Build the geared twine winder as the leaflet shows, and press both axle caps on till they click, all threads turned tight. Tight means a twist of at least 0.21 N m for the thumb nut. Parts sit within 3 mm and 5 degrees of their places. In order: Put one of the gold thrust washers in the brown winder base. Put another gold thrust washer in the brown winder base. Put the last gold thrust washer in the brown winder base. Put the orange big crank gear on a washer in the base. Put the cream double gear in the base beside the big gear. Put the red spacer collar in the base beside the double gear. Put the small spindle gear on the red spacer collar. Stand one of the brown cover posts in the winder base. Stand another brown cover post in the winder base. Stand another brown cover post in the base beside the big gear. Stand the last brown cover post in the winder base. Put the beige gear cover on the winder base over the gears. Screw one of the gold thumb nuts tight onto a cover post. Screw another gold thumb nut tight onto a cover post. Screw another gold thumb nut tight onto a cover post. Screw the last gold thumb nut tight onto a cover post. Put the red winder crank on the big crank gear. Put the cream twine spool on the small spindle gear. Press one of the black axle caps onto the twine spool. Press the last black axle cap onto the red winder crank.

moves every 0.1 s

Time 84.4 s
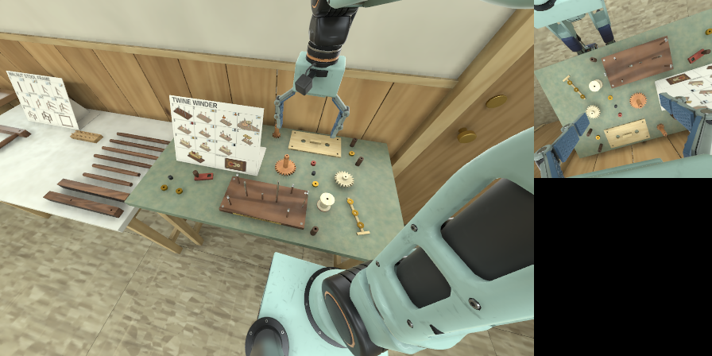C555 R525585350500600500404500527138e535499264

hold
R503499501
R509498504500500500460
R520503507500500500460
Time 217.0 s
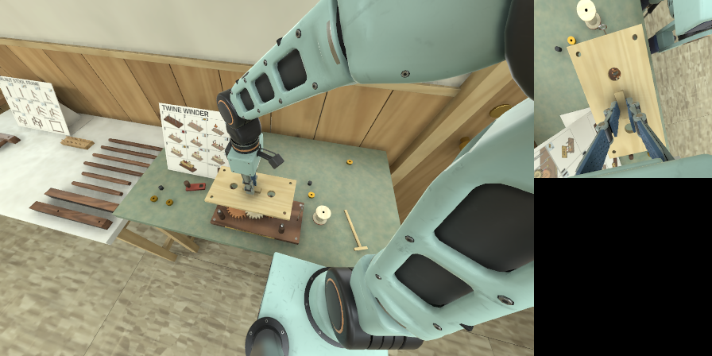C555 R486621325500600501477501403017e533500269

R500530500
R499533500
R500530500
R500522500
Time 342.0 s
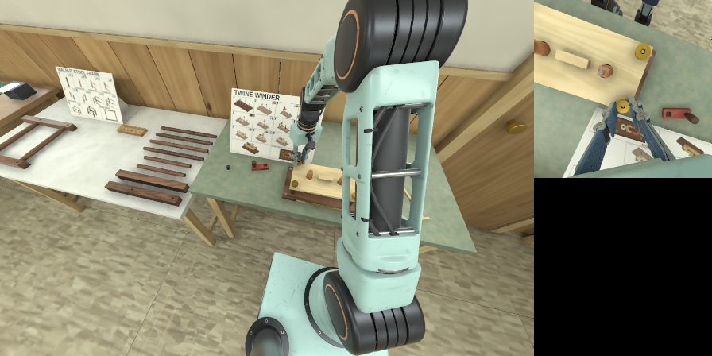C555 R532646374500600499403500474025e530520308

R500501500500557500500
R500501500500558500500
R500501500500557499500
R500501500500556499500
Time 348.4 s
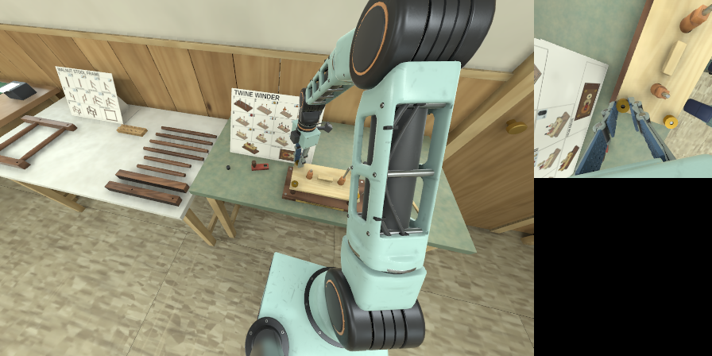C555 R532647374500600500528500404025e536519307

R500500500500559500500
R500500500500559499500
R500500500500558499500
R500501500500559500500
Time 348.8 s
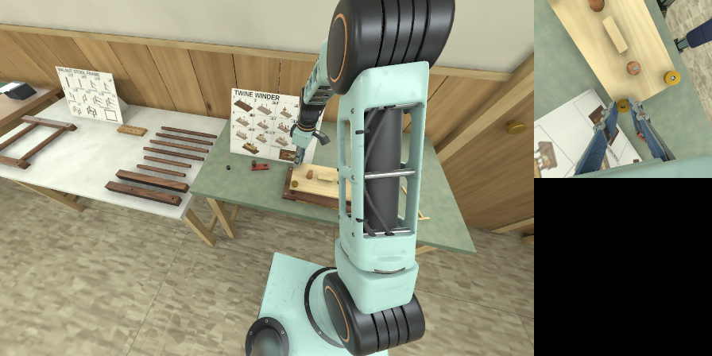C555 R532647374501600500443500418025e528520308

R500501500500558500500e479504499
R500501500500559499500
R500501500500559499500
R500501500500559499500
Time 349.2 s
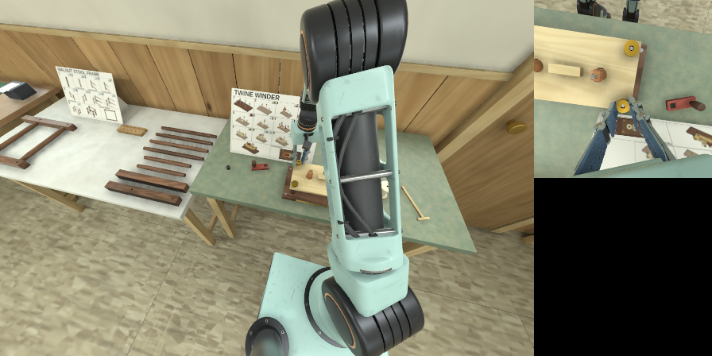C555 R532647374500600499400500494025e520522308

R500501500500559499500
R500501500500558499500
R499501500500558499500e479508500
R499501500500558499500
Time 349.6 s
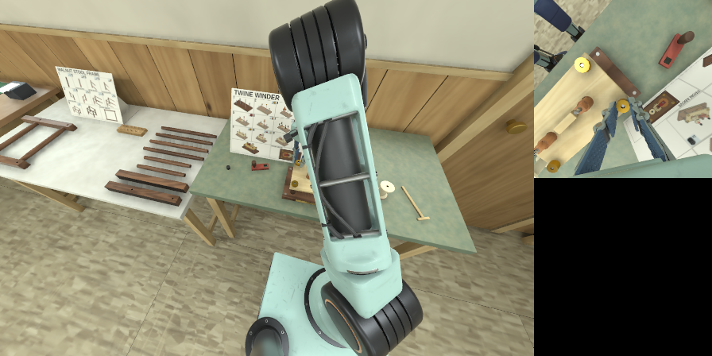C555 R532647374499600499433500574025e512524308

R499501500500559499500
R499501500500559500500e479510500
R499501500500558500500
R499501500500558500500
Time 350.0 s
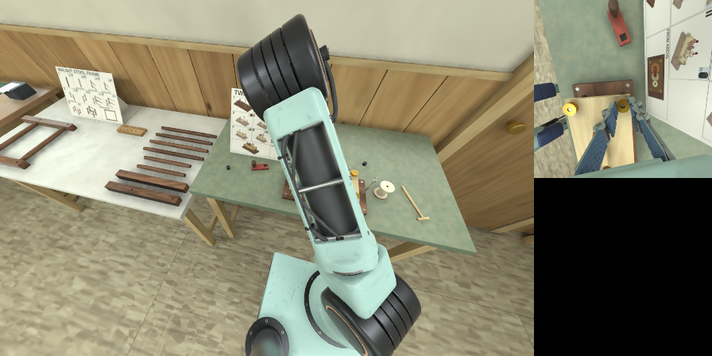C555 R532647374499600500515500599025e504528307

R499501500500560500500
R499501500499560500500e479515500
R500501500500559500500
R500501500500558500500
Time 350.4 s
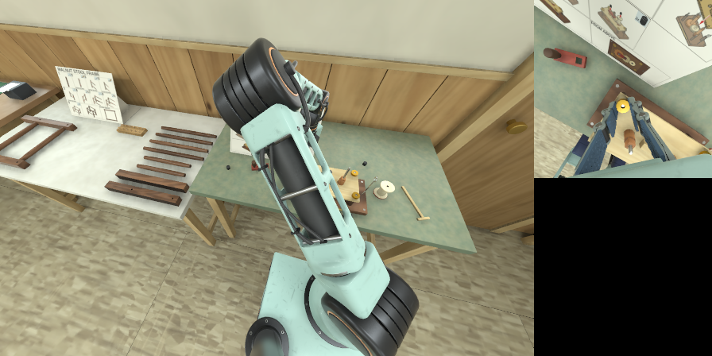C555 R532647374499600501587501549025e495534307

R500501500500559500500
R500501500500558500500e481518501
R500501500500559500500
R500501500500555500500
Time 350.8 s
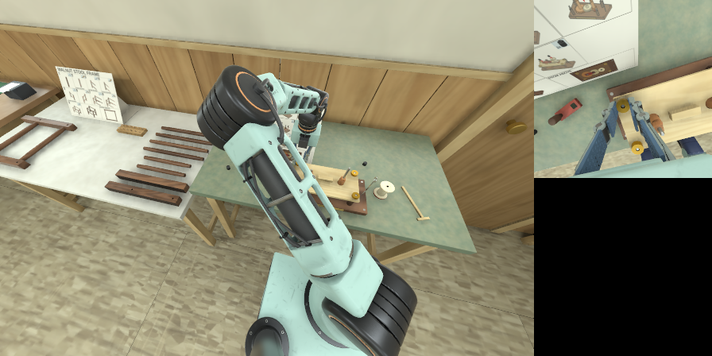C555 R532647374500600502593501463025e488541307

R500501500500534500500
R500501500500512500500
hold
hold
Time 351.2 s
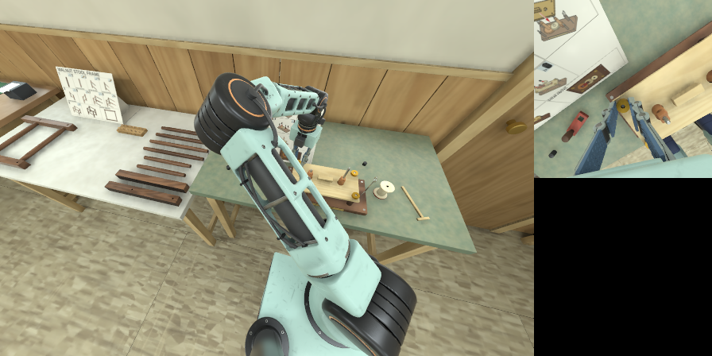C555 R532647374500600502584501446025e486543307

R500501500500497500512
R500501500500491500500
R500501500500472500500e506494501
R500500500500452500500
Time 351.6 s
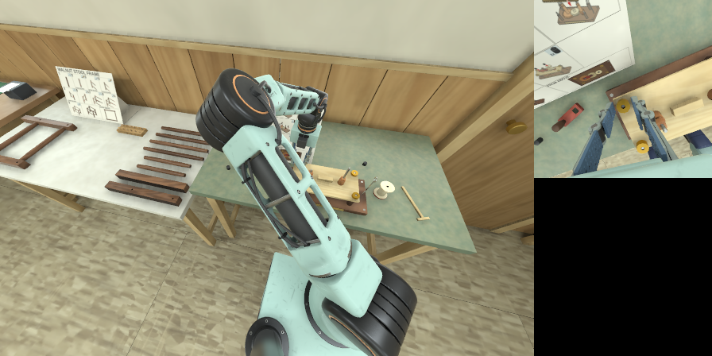C555 R532647374500600501596501473037e487542307

R500500500500442500500
R500499501500441500500
R500499500500442500500e516487500
R500499500500442500500
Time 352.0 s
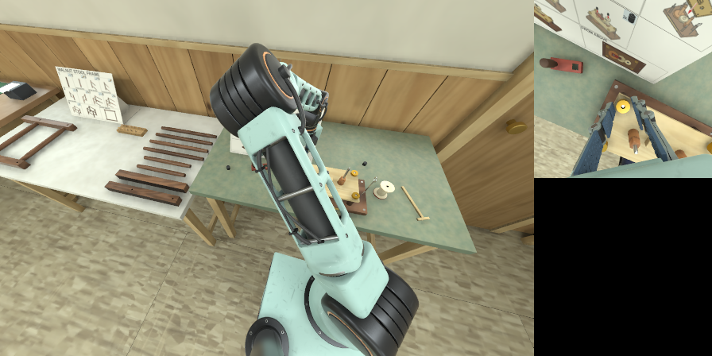C555 R532647374499600501581501558037e494535307

R500500500500441500500
R500500500500443500500
R500500500500442500500
R500499500500442500500e517490501
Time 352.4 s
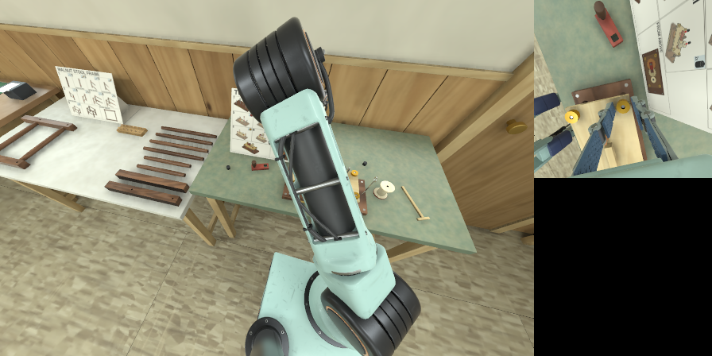C555 R532647374499600500507500600037e503529308

R500499500500441500500
R499500499500441500500
R500500499500442500500
R501500500499441500500
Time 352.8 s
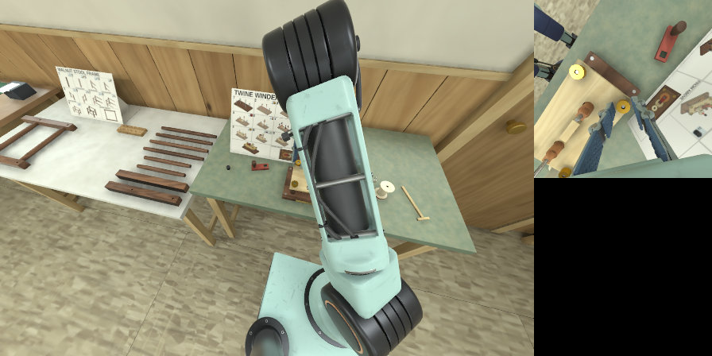C555 R532647374500600499427500568037e511525307

R500500500499442500500e516495501
R500500500500443500500
R500500500500441501500
R501500500500442501500
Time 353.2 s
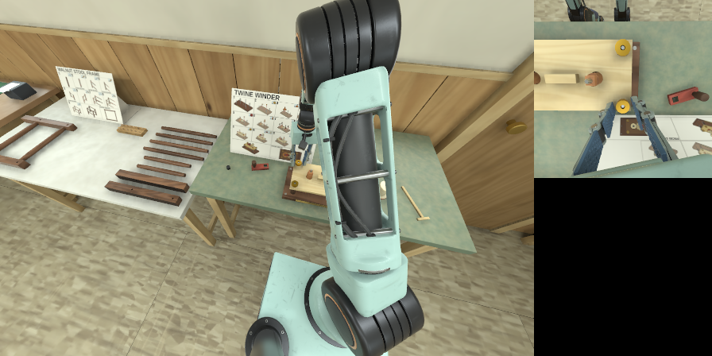C555 R532647374500600499401500486037e519522308

R500500500500443500500e515496500
R499499500500443500500
R499500500500441500500
R501500500500441500500
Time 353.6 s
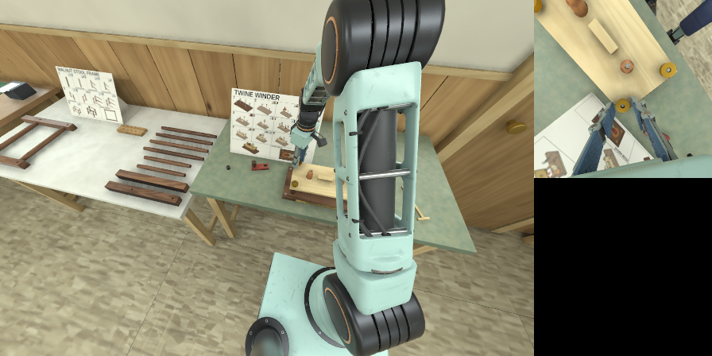C555 R532647374501600500449501414037e526520307

R501500500500441500500
R500500500500443500500
R500500500499442500500e515499501
R500500500499442500500
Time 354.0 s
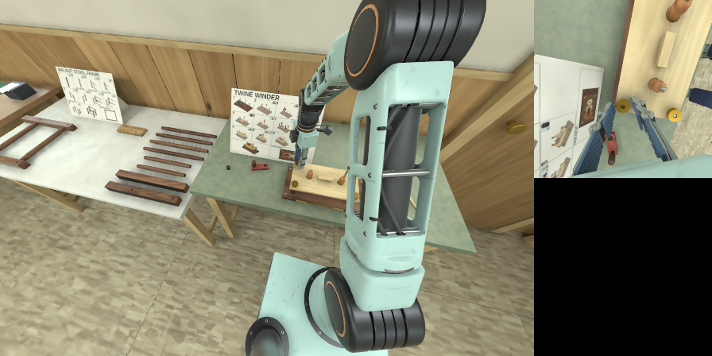C555 R532647374501600500534500406037e534519308

R500500501500442501500
R500500500500446501478
R500500500500466500500
R500500500500487500500
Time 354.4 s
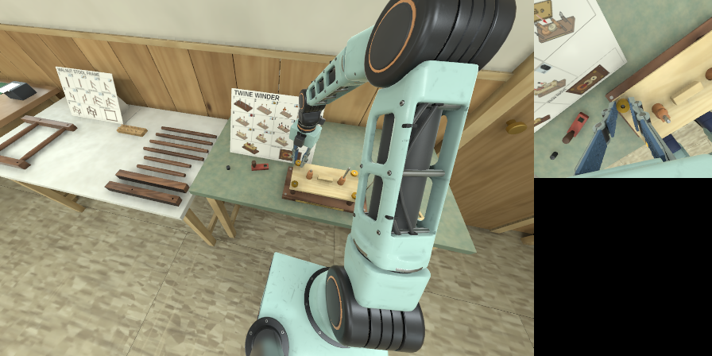C555 R532647374500600501583500445026e541520308

hold
R500500500500500500500
hold
hold
R500500500500525500500
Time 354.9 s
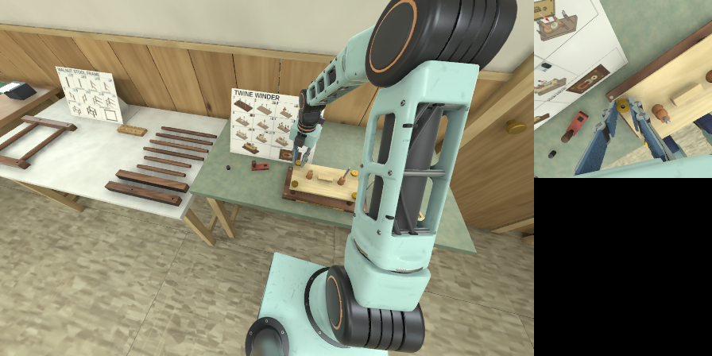C555 R532647374500600501581500441025e542520308

R500500500500550500500e481499499
R500500500500558500500
R500500500500559500500
R500500500500558499500
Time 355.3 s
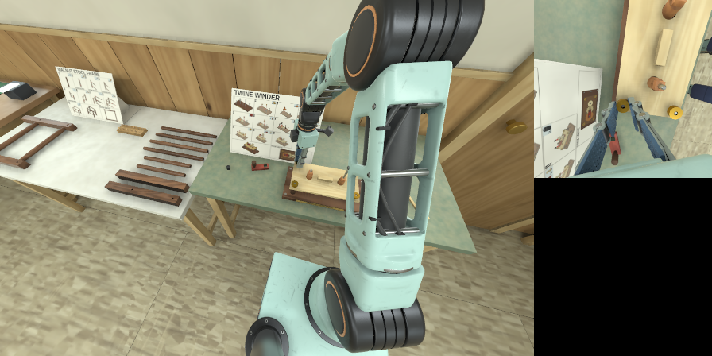C555 R532647374500600500506500400025e534519308

R500500500500559499500
R500501500500559499500
R500501500500559499500e478503500
R499501500500559499500
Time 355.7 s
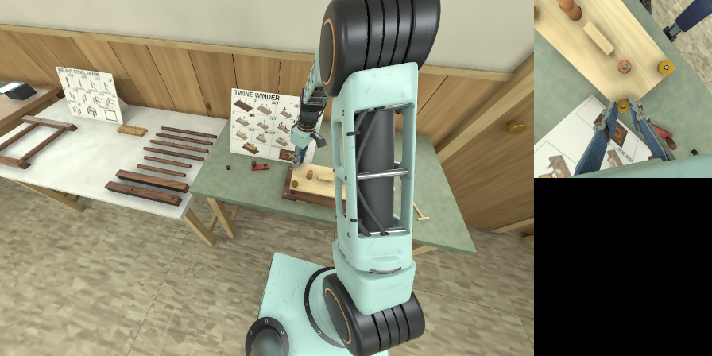C555 R532647374500600499426500433025e526521308

R499501500500559499500
R500501500500559499500
R500501500500558499500
R499501500500559499500e478507499
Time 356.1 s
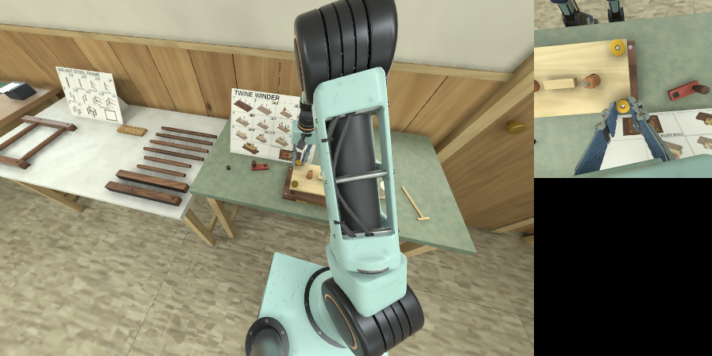C555 R532647374500600499401500516025e518522308

R499501500500558499500
R499501500500559499500
R499501500500560499500
R499501500500559499500e478510500
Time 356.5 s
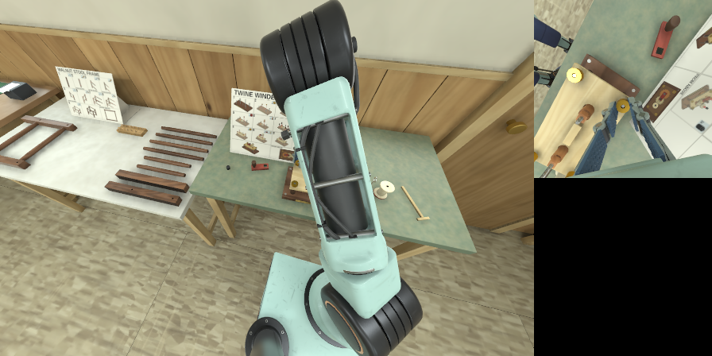C555 R532647374499600499451500587025e510525308

R499501500500559500500
R499501500500558500500
R499501500500559500500
R499501500500559500500e478514500
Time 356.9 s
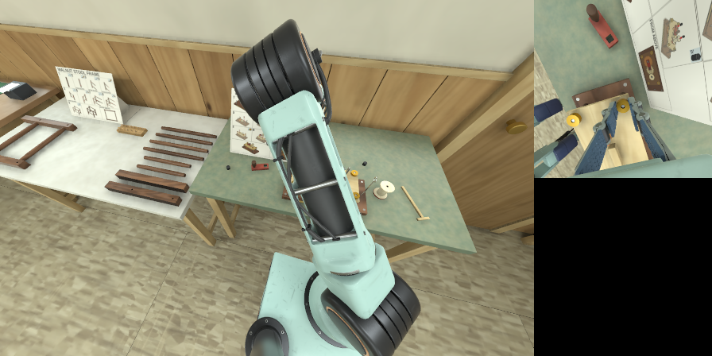C555 R532647374498600500538500593025e502529308

R499501500500559500500
R499501500500558500500
R500501500500560500500
R500501500499559500500e481518501
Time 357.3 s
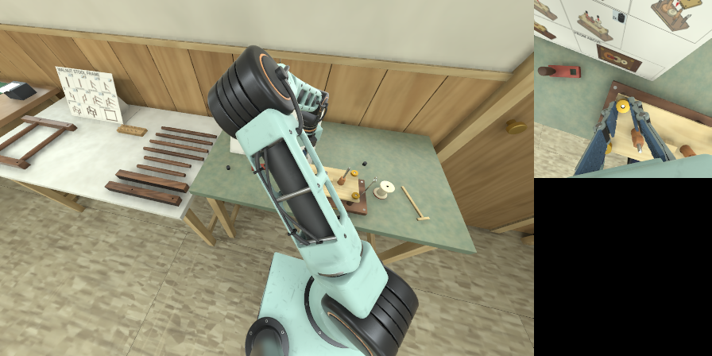C555 R532647374499600501596501528025e493535307

R500501500499559500500
R500501500500559500500
R500501500500554500500
R500501500500534500500
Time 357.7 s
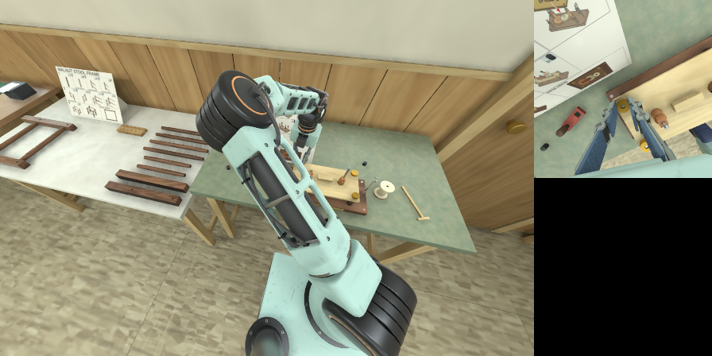C555 R532647374500600501586501449025e487542307

R500501500500513500500
hold
hold
R500501500500497500512
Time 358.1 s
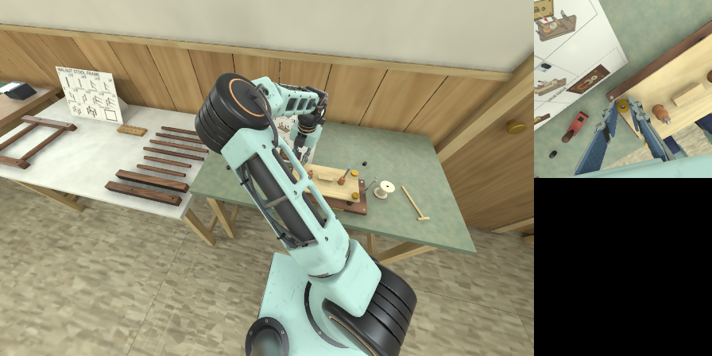C555 R532647374500600501584501446025e486543308

R500501500500490500500e499501500
R500501500500471500500
R500500500500453500500
R501499500500445500500
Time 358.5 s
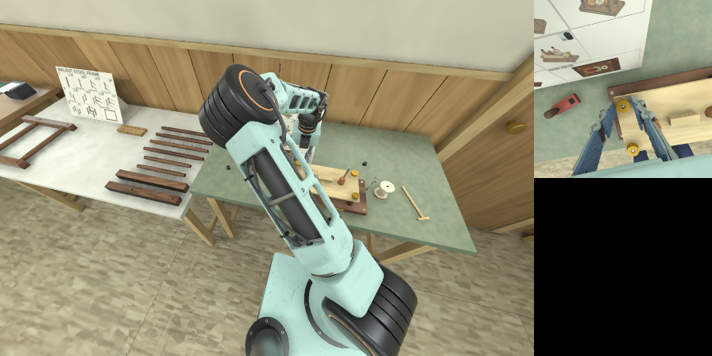C555 R532648374499600501600501494037e488540308

R500499500500442500500
R499500500500442500500e515486500
R499500500500442500500
R500500500500442500500
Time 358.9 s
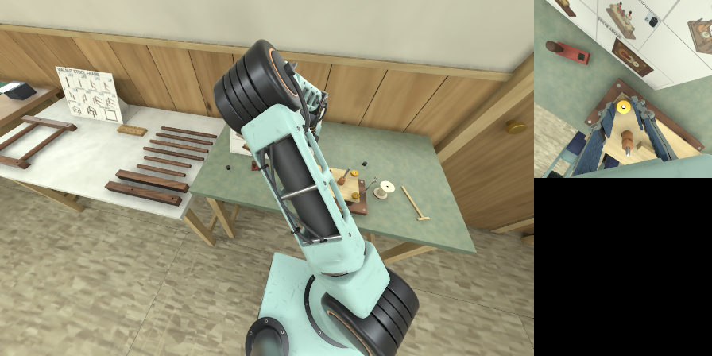C555 R532648374499600500568501573037e496534308

R501499500500442500500
R500500500500443500500e517489500
R499500500500442500500
R500500500500443500500
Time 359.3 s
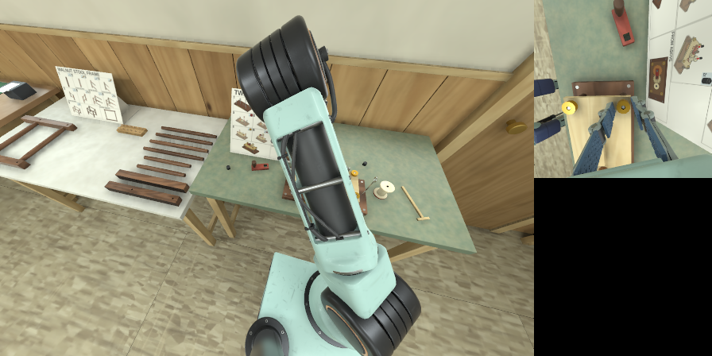C555 R532647374499600500487500599037e504529308

R501499500500442501500
R500500499499443500500e517493501
R500500500500442500500
R499500500500443500500
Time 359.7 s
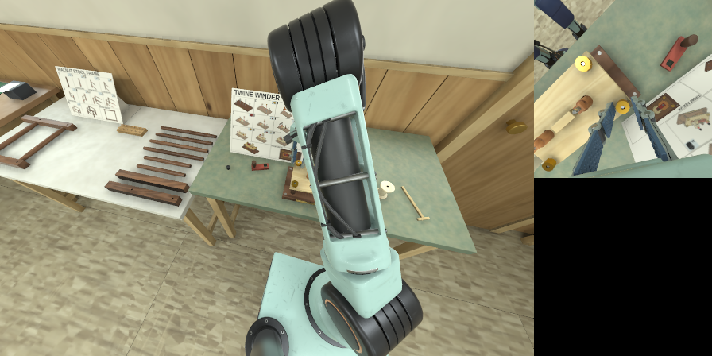C555 R532647374500600499416500554037e512525308

R501499500500444500500e516494500
R500500500500443500500
R500500500500442500500
R501500500499443500500
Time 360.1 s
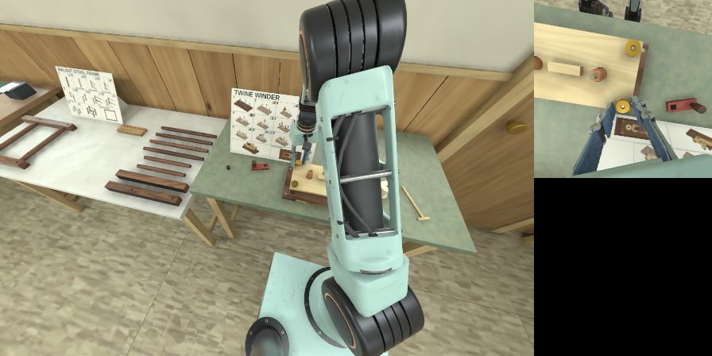C555 R532647374501600499404501470037e520522308

R500500500499443500500
R500500500500442501500e516496500
R500500500500443501500
R500500500500443500500
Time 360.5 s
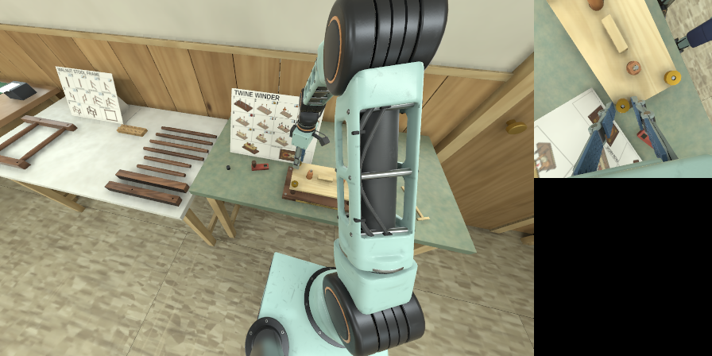C555 R532647374501600500461500408037e527520308

R500500500500443500500
R500500500500442500500
R500500500500443500500
R500500500500443500500
